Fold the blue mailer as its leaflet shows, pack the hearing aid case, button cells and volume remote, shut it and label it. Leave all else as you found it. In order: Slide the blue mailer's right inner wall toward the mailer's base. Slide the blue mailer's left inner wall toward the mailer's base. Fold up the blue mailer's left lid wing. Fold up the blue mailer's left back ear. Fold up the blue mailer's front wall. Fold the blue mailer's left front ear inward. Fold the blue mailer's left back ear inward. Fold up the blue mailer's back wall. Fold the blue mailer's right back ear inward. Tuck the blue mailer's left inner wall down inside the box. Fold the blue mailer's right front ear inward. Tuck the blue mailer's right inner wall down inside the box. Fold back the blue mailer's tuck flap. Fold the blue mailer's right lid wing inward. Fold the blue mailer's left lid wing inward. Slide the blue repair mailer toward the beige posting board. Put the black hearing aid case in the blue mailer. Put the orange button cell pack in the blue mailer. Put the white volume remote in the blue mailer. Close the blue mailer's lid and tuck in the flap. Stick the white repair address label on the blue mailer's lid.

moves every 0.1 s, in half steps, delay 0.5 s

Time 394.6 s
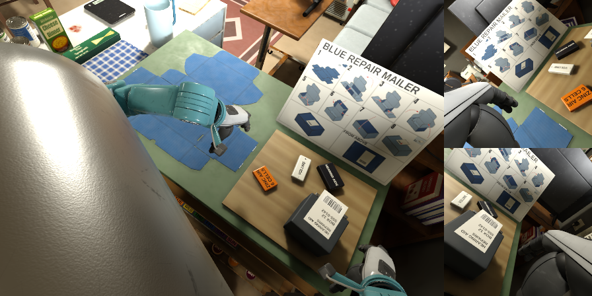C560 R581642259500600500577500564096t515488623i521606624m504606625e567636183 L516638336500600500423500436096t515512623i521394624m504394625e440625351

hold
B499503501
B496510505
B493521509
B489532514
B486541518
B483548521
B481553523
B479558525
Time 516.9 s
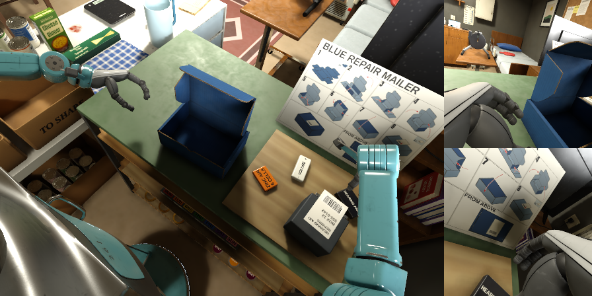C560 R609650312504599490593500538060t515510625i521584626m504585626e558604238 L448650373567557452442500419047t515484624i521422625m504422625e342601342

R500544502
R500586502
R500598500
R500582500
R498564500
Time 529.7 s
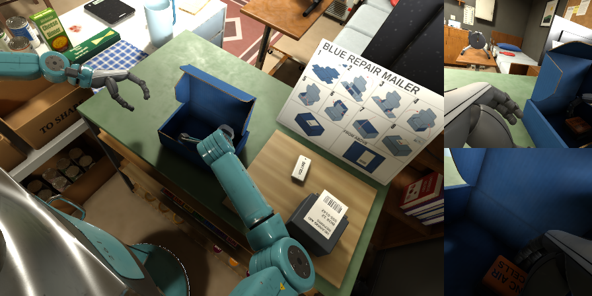C560 R509671348485598509551500586057t515510625i521583626m504582625e537625257 L448650373567557452442500419047t515484624i521422625m504422625e342601342

R523476391500514500500m500501501e544500427
R529492399500530500500e528510431
R534492421500544502500e513510454
R559494450502560502500e505510472
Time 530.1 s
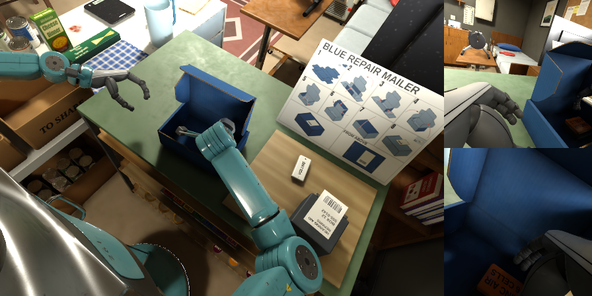C560 R508659345485598509551500586057t515510624i521583626m504582625e540622257 L448650373567557452442500419047t515484624i521422625m504422625e342601342

R587500474504572502500e502508486
R602502493504574502500
R602502501504570502500
R602502505504568500500
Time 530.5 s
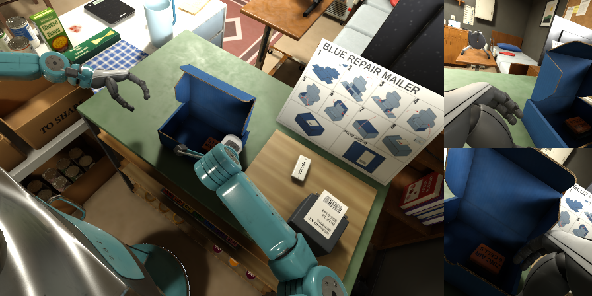C560 R511651328486598511557499582058t515510624i521583626m504583625e548621244 L448650373567557452442500419047t515484624i521422625m504422625e342601342

R602502507504568500500
R604500513504568500500
R607500519504566500500e491486540
R603500529504560500500e489478548
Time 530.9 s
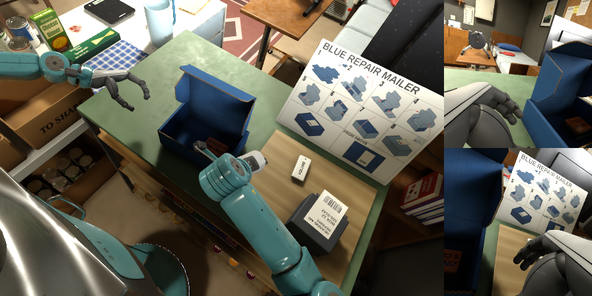C560 R527650319492598520590498544058t515510624i521583626m504583626e549623240 L448650373567557452442500419047t515484624i521422625m504422625e342601342

R597500542504550500500e485472558
R593502554502540500500
R590500560502534498500
R561500542502522498500
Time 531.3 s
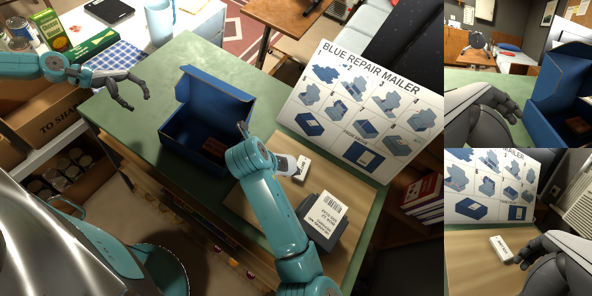C560 R549650320502597525600499496058t515510624i521583626m504583626e547623243 L448650373567557452442500419047t515484624i521422625m504422625e342601342

R526500517
R506500504502502498500
hold
hold
